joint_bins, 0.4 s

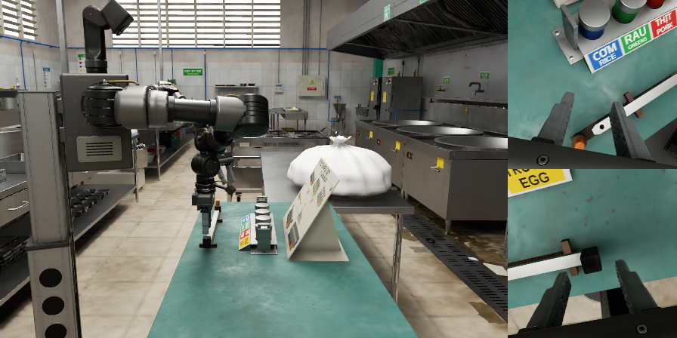R joints 88 11 -117 123 -67 -16 38, 360 -110 85, 0 0 -100, -33 -94 0, 52. L joints 97 50 -121 107 -34 0 -97, 540 252 153, 24 -44 -87, -88 -48 0, 42. Torso joints 825. Base. Camera 57 -1423 543, 33 92 -19, 94 -34 0

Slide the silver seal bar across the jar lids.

116 128 123 115 133 119 115 121 127 124 117 124 111 125 120 97 128 128 128 128
